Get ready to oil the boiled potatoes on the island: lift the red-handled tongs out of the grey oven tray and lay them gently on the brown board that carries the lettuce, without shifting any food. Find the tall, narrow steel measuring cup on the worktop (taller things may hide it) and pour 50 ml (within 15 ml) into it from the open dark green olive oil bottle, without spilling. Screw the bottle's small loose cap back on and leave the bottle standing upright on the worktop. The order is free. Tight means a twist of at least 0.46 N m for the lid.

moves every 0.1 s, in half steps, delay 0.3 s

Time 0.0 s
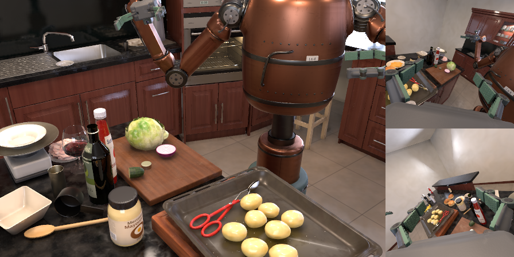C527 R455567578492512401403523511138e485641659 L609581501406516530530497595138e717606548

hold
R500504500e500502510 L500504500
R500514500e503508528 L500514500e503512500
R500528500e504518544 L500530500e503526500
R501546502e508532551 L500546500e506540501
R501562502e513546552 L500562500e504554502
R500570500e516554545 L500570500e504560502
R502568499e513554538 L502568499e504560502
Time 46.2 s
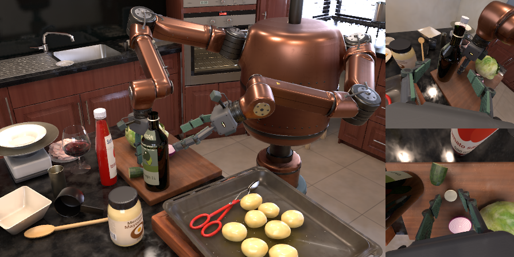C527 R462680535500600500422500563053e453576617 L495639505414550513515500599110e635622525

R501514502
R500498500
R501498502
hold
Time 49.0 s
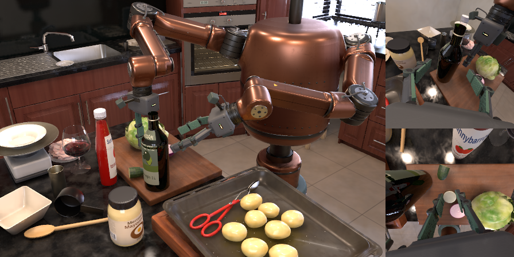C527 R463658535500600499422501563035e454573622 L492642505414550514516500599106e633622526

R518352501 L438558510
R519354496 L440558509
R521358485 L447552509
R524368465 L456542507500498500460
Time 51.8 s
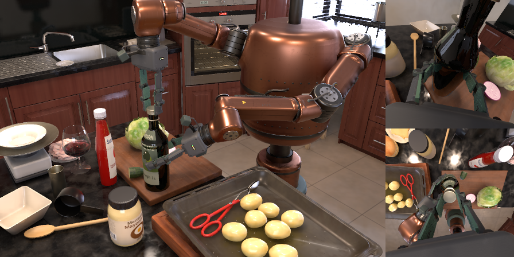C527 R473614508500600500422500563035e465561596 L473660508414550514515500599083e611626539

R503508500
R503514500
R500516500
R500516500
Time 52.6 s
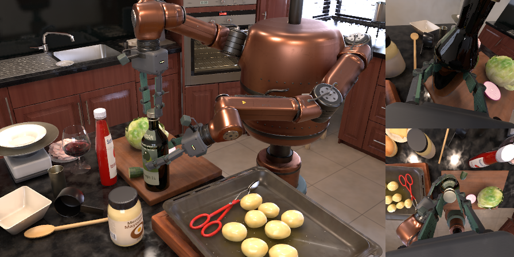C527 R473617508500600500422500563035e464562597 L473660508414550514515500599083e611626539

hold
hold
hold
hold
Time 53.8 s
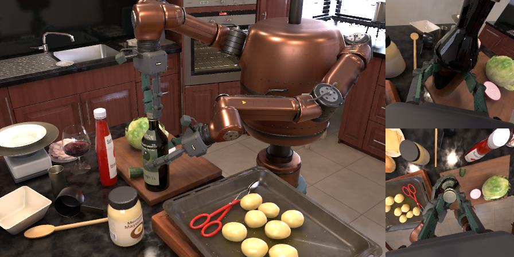C527 R473617508500600500446500584035e465561597 L473660508414550514515500599083e611626539

R502502499500628500500
R502502499500628500500
R502500499500628500500
R502500499500630500500
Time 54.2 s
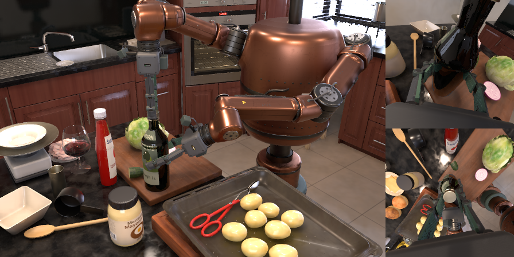C527 R473617508500600500509500600035e465561597 L473660508414550514515500599083e611626539

R502500499500630500500
R502500499500630500500
R500500500500628500500
R500498500500628500500
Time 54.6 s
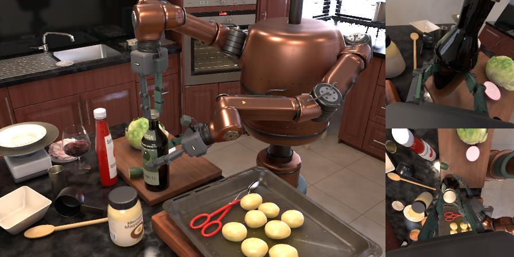C527 R473617508500600500570500572035e465560597 L473660508414550514516500599083e611626539

R500500500500628500500
R500500500500628500500
R502500499498628501500
R502500499498628501500
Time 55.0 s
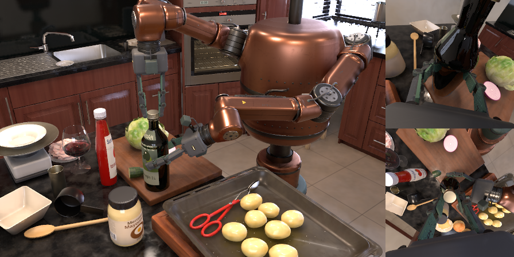C527 R473617508500600500599500512035e465560597 L473660508414550514516499599083e611626539

R502500499498630501500
R500502500500630500500
R500502500497630500500
R500502500497628500500
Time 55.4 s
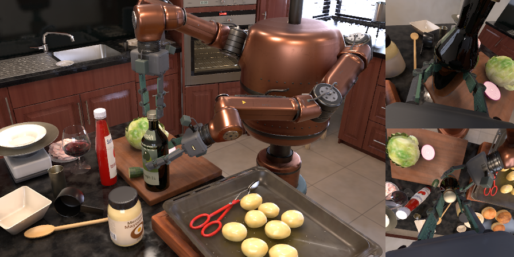C527 R474618508500600500585501447035e466559597 L473660508414550514516499599083e610626539

R500502500498610501500
R500502500498586501500
R500504500498566501500
R500504500497552500500
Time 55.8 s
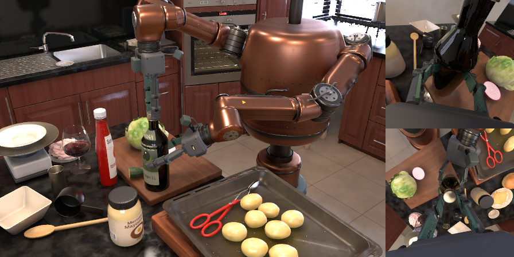C527 R474618508500600500533500406035e466558597 L473660508414550514516500599083e610626539

R500504500497548500500
R500504500497546500500
R500504500498546501500
R500504500498546501500
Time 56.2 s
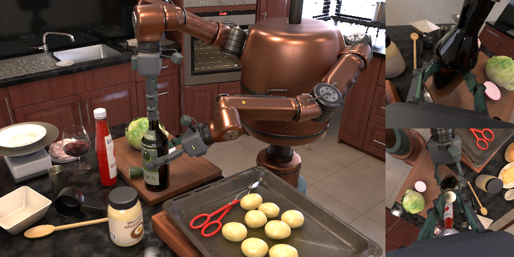C527 R474618508500600501496501400035e466558597 L473660508414550514516500599083e611626539

R500504500498544501500
R500504500498544501500
R500504500498546501500
R500506500498546501500
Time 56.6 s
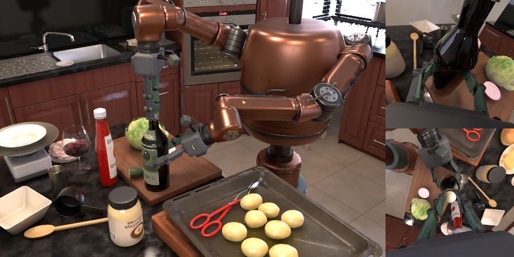C527 R474618508500600501473501404035e466558597 L473660508414550514516500599083e611626539

R500504500498542501500
R500504500497534502500
R500504500498526501500
R502500499500494500500 L500500500500500500500
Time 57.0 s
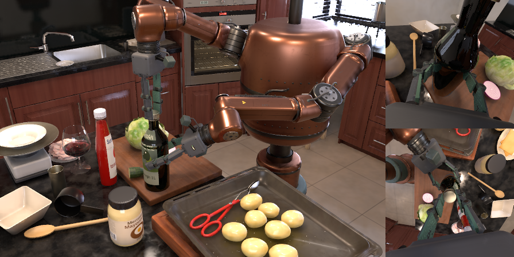C527 R474618508500600501452501412035e467558597 L473660508414550515517500599083e610626539

hold
hold
R503500500
L503500500
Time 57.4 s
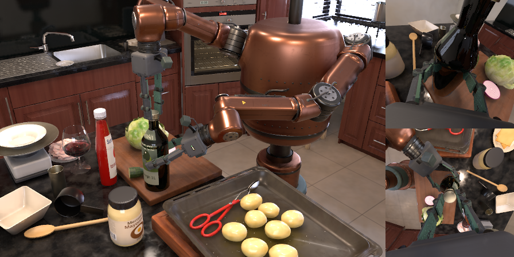C527 R474618508500600500445500417035e466558597 L473660508415550515517500599083e610626539

L500500500500500500500
hold
hold
hold
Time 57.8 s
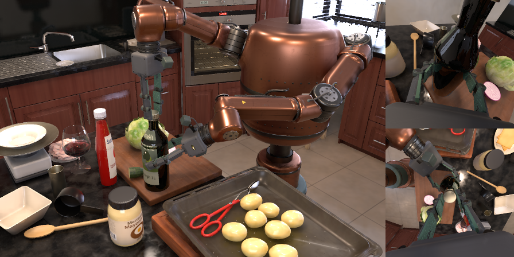C527 R474618508500600500447500415035e466558597 L473660508414550513515499599083e610626539

L500500500500504500523
hold
hold
hold
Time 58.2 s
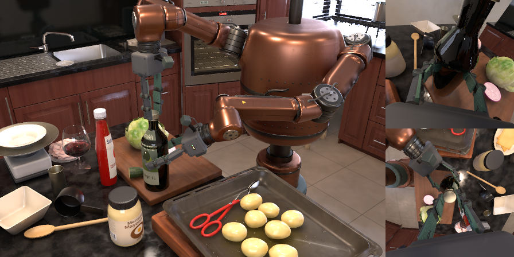C527 R474618508500600500448500415035e466558597 L473660508414550512514500599083e611627539

hold
L503498500500500500500
hold
hold
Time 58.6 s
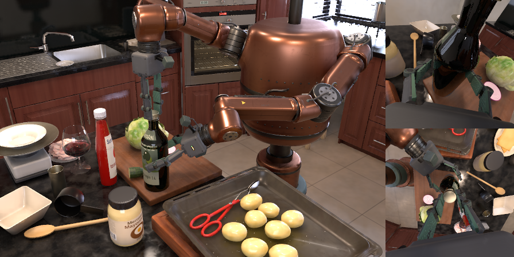C527 R474618508500600500449500414035e466558597 L473660508414550514516499599106e610626539

L506496501
L523480498500502500500
L543460494
L571436488
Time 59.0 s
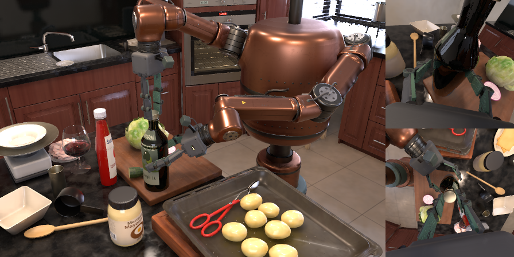C527 R474618508500600499449499414035e466558597 L473660508414550514516499599106e610626539

L588420485498504501460
L600418482492510499460
R503494500 L598426478486518498460
R501472502 L581450479476526495460
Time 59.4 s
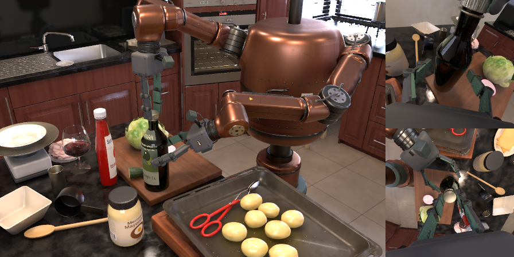C527 R473618508500600500449499414035e466558597 L479654507414550514516500599106e616626535

R497450500 L561472478471532494460
R479430491502496499500 L543492481468536493462
R458428479498492501500 L535502480467538492500
R428446468498486501500 L532506479465538493500
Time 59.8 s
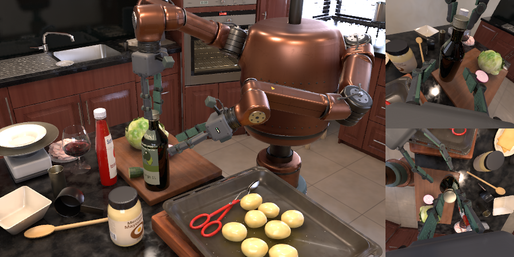C527 R474617508500600501449501414035e466558597 L493644503416552517524507597079e630624528

R408468458498484501500 L529506479464538491500
R394488453498482501500 L529508479464538491500
R392498453500482503500 L530508480464536491500
R402508457500482503500e536524427 L533508481464536491500
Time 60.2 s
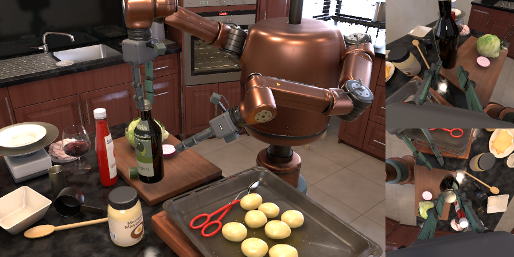C527 R467608505501600501453501412035e469556594 L499644500422559523543523588046e629619527

R416518462500484503500e537526431 L533508481464536491500
R441530473e525524452 L534508478464536491500
R460542482498492501500e510524473 L532508479464538491500
R480548492 L532506479464536491500
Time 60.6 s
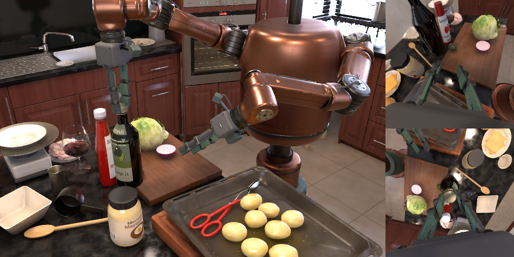C527 R451608497501600501462501408035e473560583 L503645497430567525560536572046e626614527

R492552499 L530506480464536491500
R498550501 L530506480464536491500
R501544502 L532508479464538491500
R501528502 L531508478464538491500
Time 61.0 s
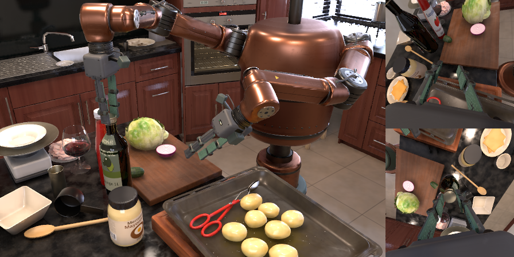C527 R444616494501600500466501406035e475564577 L508647493438575524575546548046e622608528

L531508478464536491500
R502500503 L532508479464536491500
L534506478463536493500
L534506478463536493500e511486492
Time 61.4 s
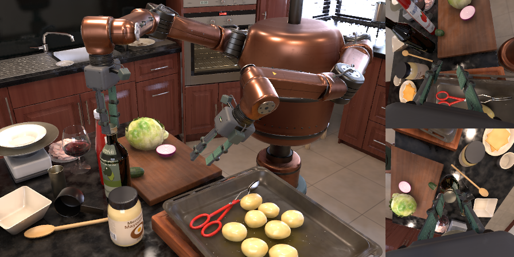C527 R444623494501600500466501406035e473566578 L512648490446581522583549527046e620605529

L534508478463536493500e515486489
L531508478464536491500
L531508478464536491500
L532506479465538493500
